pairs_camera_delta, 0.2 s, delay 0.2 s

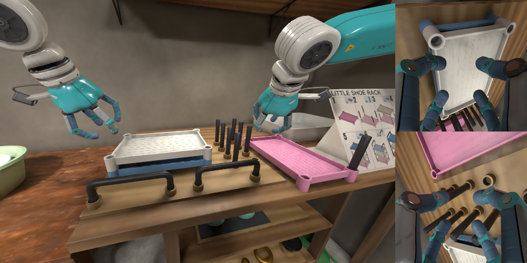R 209 -24 397, 14 57 81, -82 53 -23, 42, tips 0 -28 123, 28 0 123, 0 28 123, -28 0 123. L -238 -14 341, 9 65 75, -85 -34 40, 50, tips 0 32 123, 32 0 123, 0 -32 123, -32 0 123. Base. Head -21 20. Camera 282, 0 -94 -34

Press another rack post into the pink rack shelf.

R: position x=-70 y=-4 z=+10 rotation rx=+1.6 ry=-11.6 rz=-5.5 grip=-1 thumb thumb_x=+0 thumb_y=+0 thumb_z=+0 index index_x=+0 index_y=+0 index_z=+0 middle middle_x=+0 middle_y=+0 middle_z=+0 ring ring_x=+0 ring_y=+0 ring_z=+0 | L: position x=+0 y=+0 z=+0 grip=+1 thumb thumb_x=+0 thumb_y=+1 thumb_z=+0 index index_x=+0 index_y=+0 index_z=-1 middle middle_x=+0 middle_y=+0 middle_z=+0 ring ring_x=-1 ring_y=+0 ring_z=+0 | base forward=+0 left=+0 turn_left=+0.0 | head pan=+0.1 tilt=+0.0
